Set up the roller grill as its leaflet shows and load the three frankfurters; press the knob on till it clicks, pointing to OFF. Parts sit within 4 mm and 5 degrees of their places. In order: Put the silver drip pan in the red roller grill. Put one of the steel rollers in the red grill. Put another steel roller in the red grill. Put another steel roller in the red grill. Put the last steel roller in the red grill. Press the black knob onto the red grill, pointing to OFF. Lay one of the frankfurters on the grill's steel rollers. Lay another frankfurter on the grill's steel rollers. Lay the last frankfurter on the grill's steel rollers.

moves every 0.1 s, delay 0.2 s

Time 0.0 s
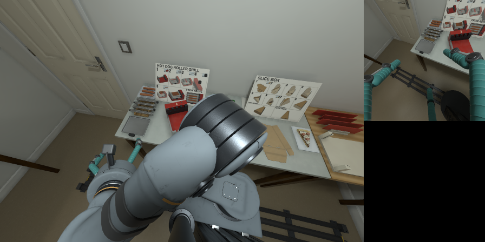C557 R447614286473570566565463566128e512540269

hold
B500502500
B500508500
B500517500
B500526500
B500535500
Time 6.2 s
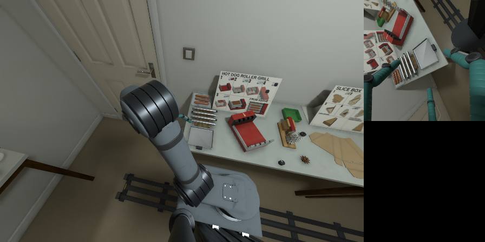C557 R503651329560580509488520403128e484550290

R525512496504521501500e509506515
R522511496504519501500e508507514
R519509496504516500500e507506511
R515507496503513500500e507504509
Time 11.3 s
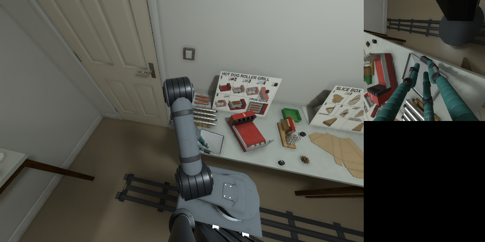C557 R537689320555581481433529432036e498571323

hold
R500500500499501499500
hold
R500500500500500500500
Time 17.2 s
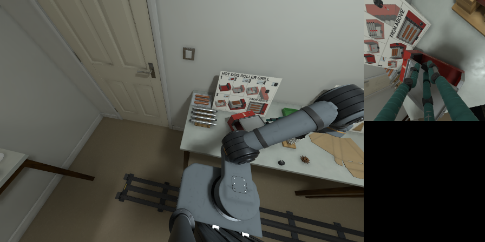C557 R638668351484581556594530483026e609567302

hold
hold
hold
hold
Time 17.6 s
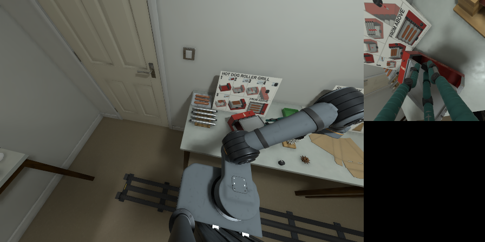C557 R639669352485581556594529484026e609567302

hold
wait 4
R498504501500499500500
R495510501500498500500
R496516501
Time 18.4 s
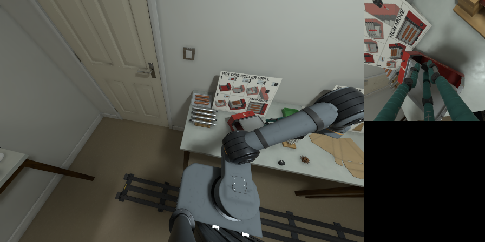C557 R639669352485581556594529484026e609567303

R498521501
R499523500
R499524500
R500522500500500500500
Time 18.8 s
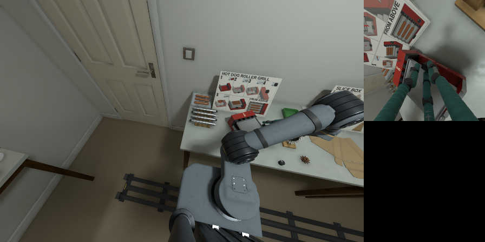C557 R637678352484581556595529486026e612573304

R500519500
R500515500
R500510500
hold
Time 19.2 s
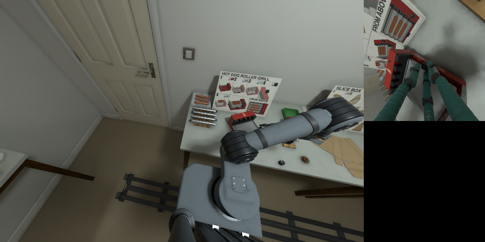C557 R638687352484581556595529486026e615579304

R499501500
hold
hold
R500500500500500499514
hold
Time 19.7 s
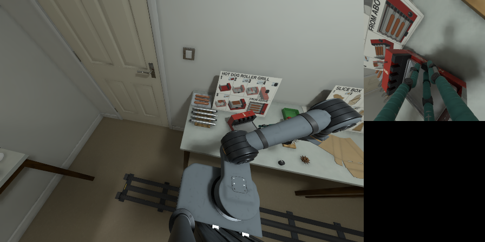C557 R637688352483581556594529485026e616580304

hold
R500500500
hold
hold
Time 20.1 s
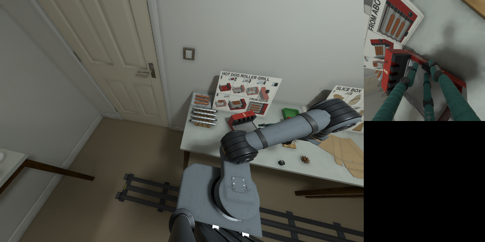C557 R638688352484581556595529485040e616580304

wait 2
R501492497
R502483493
R500478491500502502500
R496478492500505504500
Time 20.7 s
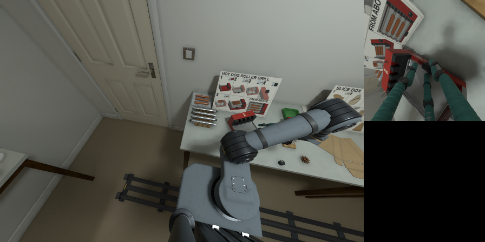C557 R638685351484581556595529485040e615577303

R486481497500512509500
R476485501500520514500
R471489503499524517500
R469492504499525518507
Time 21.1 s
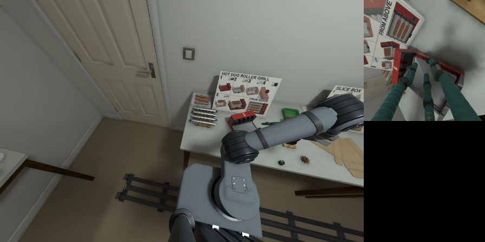C557 R634677349484580558589537473040e609569301

R469495505500525519500
R469496505500526519500e481494499
R469497505499526519500
R467497506499525519500
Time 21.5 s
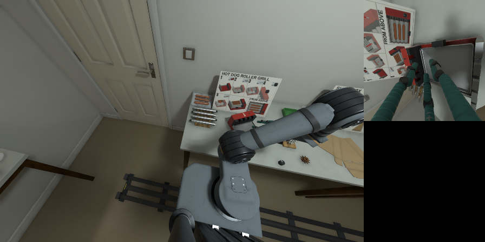C557 R620673351487576564559557443040e602564300

R469498506500525518500
R470500505500525518500
R469500505499525518500
R468500506499525519500
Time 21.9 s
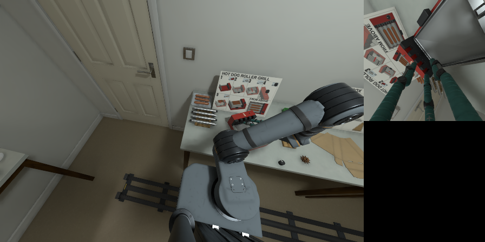C557 R607672353493573567515568428047e593561301

R468500506499525519500
R469501505499525518500
R469502505500525518500
R468502506500526518500
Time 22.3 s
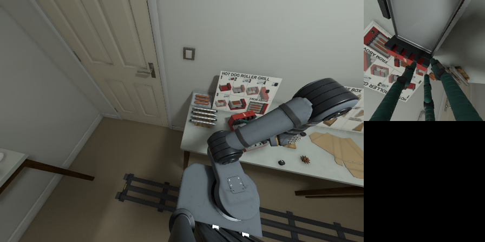C557 R593672356499573568468564431047e584560304

R468502506499526518500
R467503506499525518500e440501496
R468503505499525518500e433503489
R467503505499527519500e442502493
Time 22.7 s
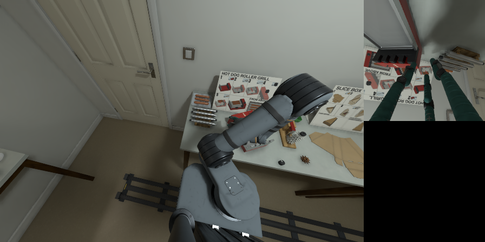C557 R579673358506574567428549451047e567560306

R468503505499527518500e458501502
R470505507499526518500e464500504
R469506508499526518500e466501507
R467507506499526518500e468502508
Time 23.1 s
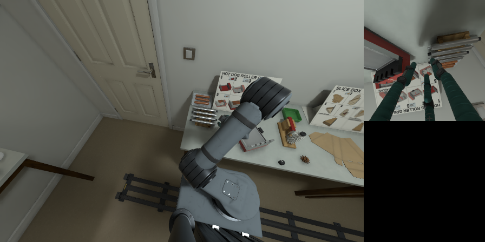C557 R566675361510577563405525485047e547561306

R467507506499526518500e468502505
R468508507500526518500e470503505
R469509507500524517500
R471510507500523516500
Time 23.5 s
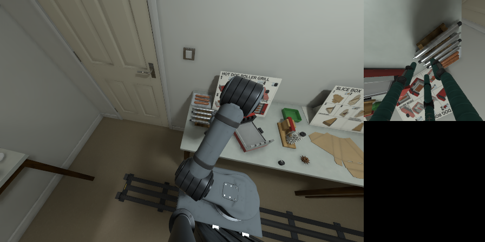C557 R552678364513581557403498524047e533562309

R476512507499520514500
R481512507499515512500
R488511506500510508500
R494509506500506504500
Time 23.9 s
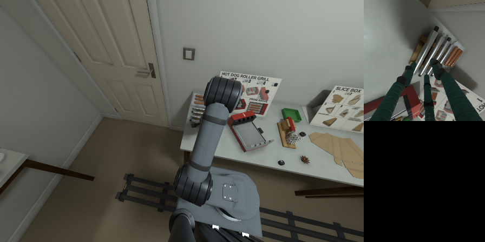C557 R541683367512584553419478554047e526565313

R497506504
hold
hold
hold
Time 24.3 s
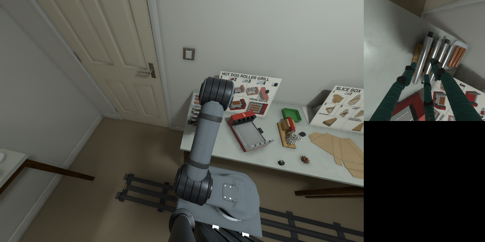C557 R538687369512585551425474560047e524567316

hold
hold
R502507502
R503513505
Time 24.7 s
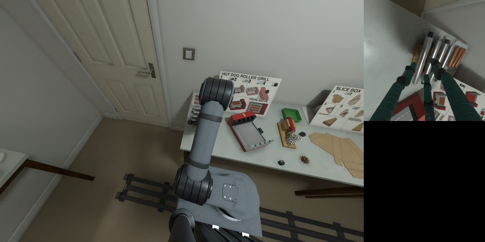C557 R538687369512585552424474560047e524567316

R503515507501501501500
R502513507
R502510505500500500500
R501507504
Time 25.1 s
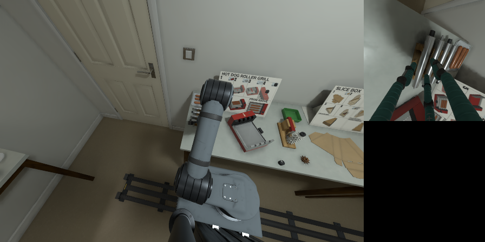C557 R539693371511585552425473561047e526573320

R500505502
R500502502
hold
hold
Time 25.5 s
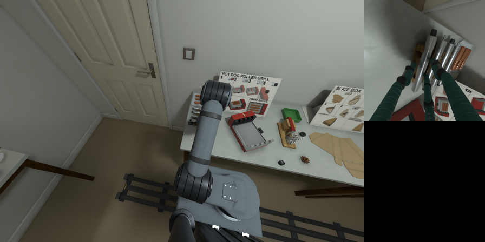C557 R540695372512585552425473560047e527575322

R500500500500500500477
hold
hold
hold
hold
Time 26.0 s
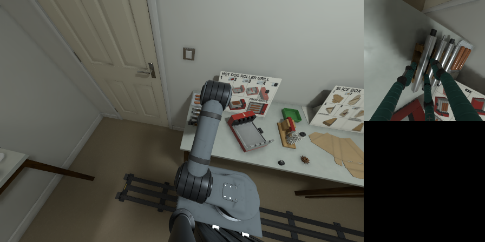C557 R539695373512585552425473560040e527575322

hold
hold
hold
R500491499
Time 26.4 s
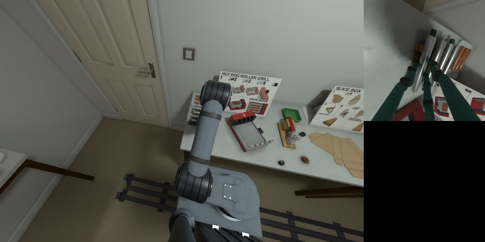C557 R539695373512585552425473560037e527575322

R501481499
R504474499500501500500
R510472498500504500500
R525472494501509499500
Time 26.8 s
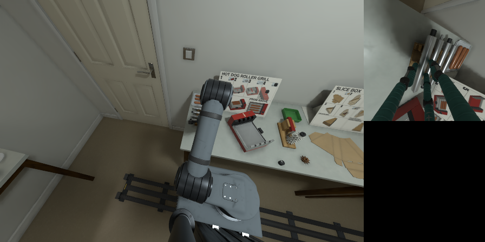C557 R540690372512585552425473561037e526569318

R540474491502513498500
R549477489502516498500
R552480488502518498500
R552483488502518498500
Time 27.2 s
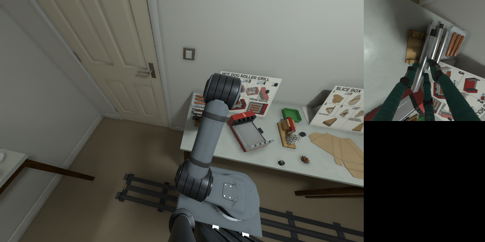C557 R552678369521583551434473571037e530560311

R553486487502518497500
R555487487502519497500
R555489486502519497500
R555490486502519497500
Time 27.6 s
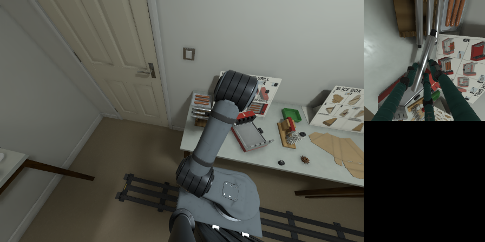C557 R575671364536581546455472585037e536557309

R555492487502519497500
R555494487502519497500
R555496486503519497500
R554499486503519498500
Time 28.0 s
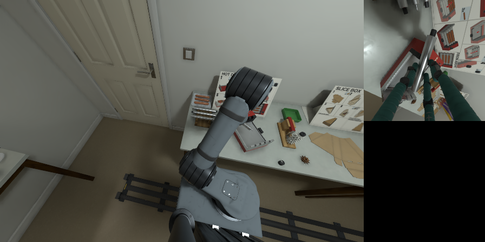C557 R599667357551578536480471593037e545557311

R551502486502518498500
R544506488502515498500
R535509492502511498500
R521511494501507498500
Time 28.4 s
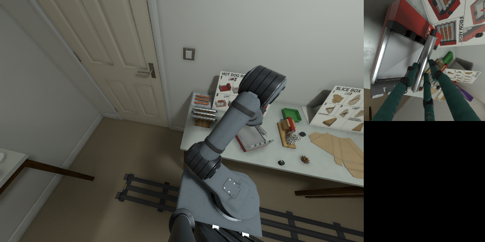C557 R622667351561576523505468594037e556560316

R509511497500504499500
R503507499
hold
hold
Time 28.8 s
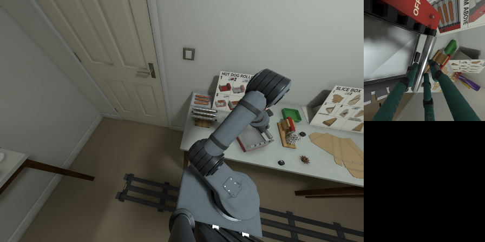C557 R630672349564575517514467593037e561565318

hold
hold
R497506500
R496512499500500499500
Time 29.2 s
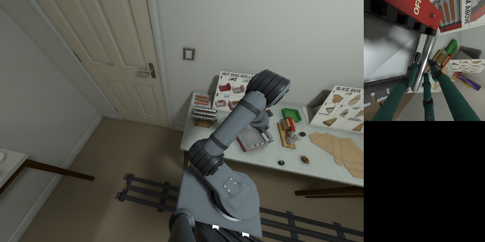C557 R630672349564575517514467593037e561565318

R498514499
R499514500
R499513500
R499511500
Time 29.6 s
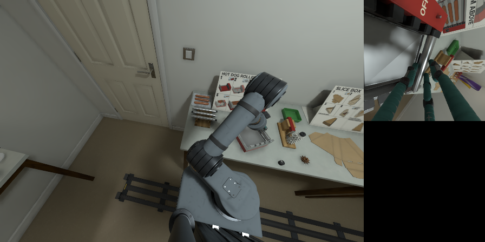C557 R629677349565574517513466593037e563569320

R499506500
R499502500
hold
hold
